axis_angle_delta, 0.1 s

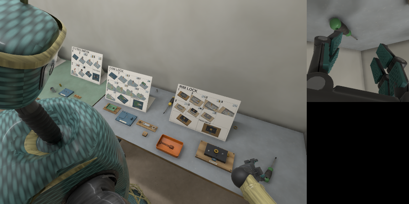R 754 -369 122, 79 -8 -61, 34 89 32, 65. Base. Camera 143 -341 976, 39 59 -71, 82 -58 -3

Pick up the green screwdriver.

position: 1.2 -4.8 -0.2; rotation: -0.41 -0.10 0.91 12.8
base: 0.0 0.0 0.0
